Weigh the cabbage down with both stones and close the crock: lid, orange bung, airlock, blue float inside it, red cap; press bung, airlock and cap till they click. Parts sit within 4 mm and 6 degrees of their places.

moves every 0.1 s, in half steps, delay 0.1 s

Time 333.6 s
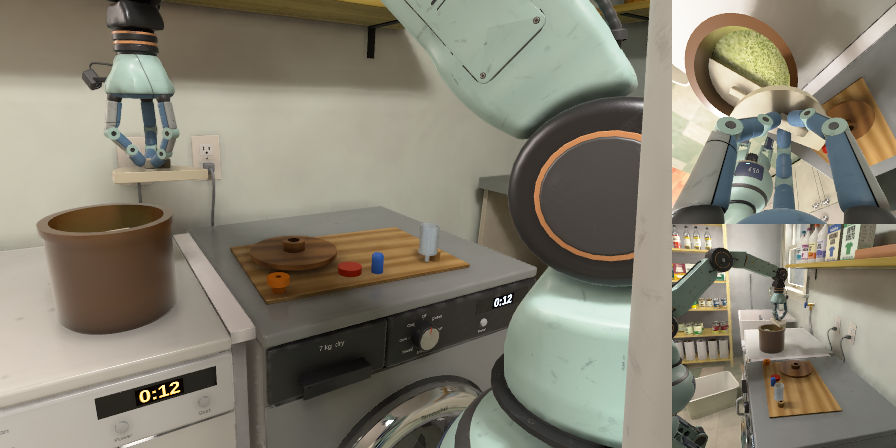C517 R424525415501600501574499567010t500488644i511507645m488507645e494449366

R433522464500506502500t500524485m535482469
R459530479
R480530491500502500500
R494516498
R500504500
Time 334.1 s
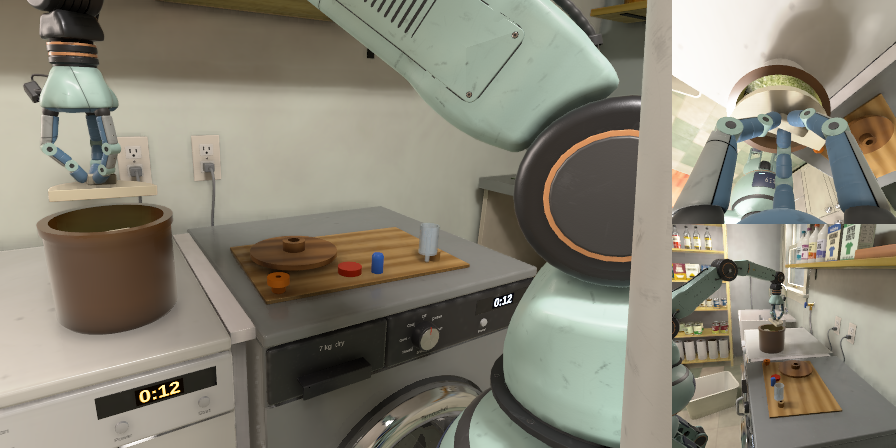C517 R409530407501600500577499564010t500488644i511507645m488507645e484459365

hold
hold
R500504500502500500500
R500508498504500498500
R500510498504500498500
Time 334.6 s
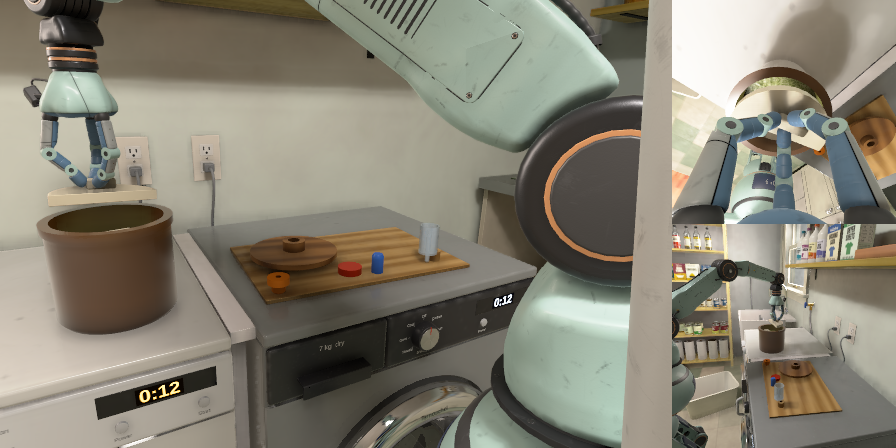C517 R409532408500600501577499564010t500488644i511507645m488507645e484459365

R500510498504500498500
R500510500504500498500
R500512498504500498500
R500516498
R500520500502500498500
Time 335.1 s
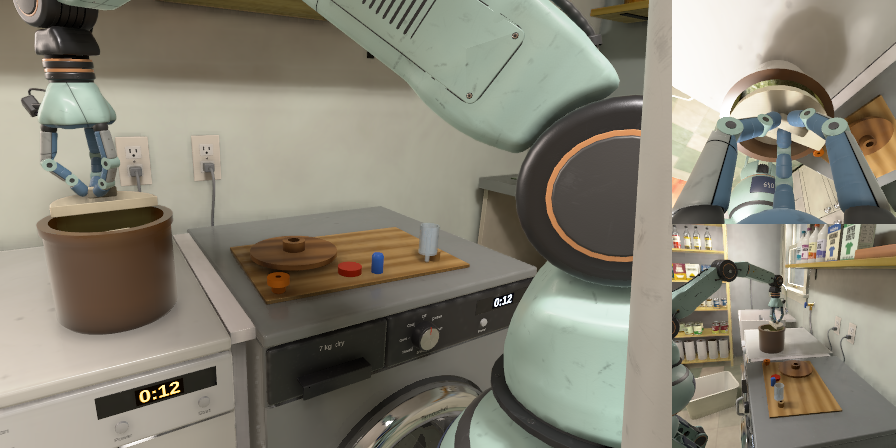C517 R409536407502600505577495564010t500488644i511507645m488507645e483459364

R500530500
R500540500
R500538500
R500532500
R500524500
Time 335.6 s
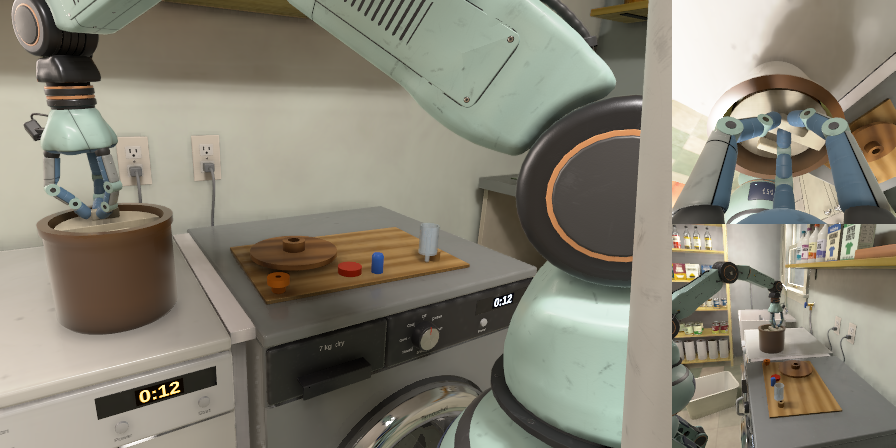C517 R409544407503600505577494564010t500488644i511507645m488507645e482462364

R500514498
R500504500
Rt500523485m536483468
hold
hold
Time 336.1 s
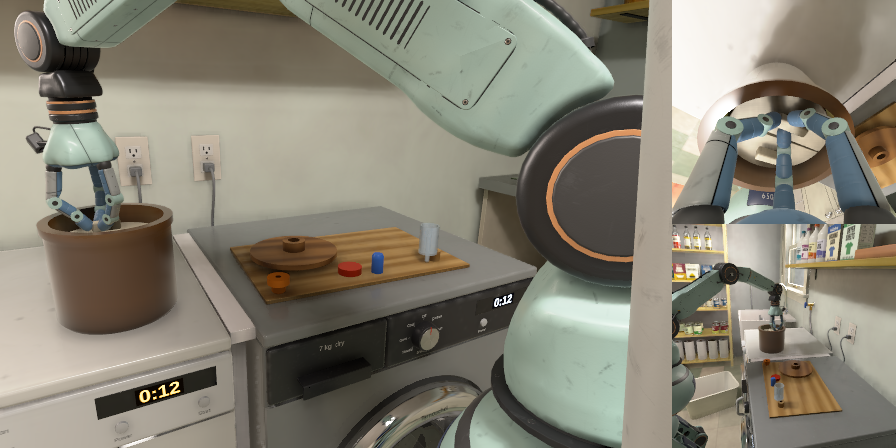C517 R409548407503600505577494564010t500488644i511507645m488507645e481463365

R500500500t500512494i479490487m520490487
Rt500500501i499500500m500499500
Rt500498500i501501500m498501500
Ri501501500
Rt500499499i500500499
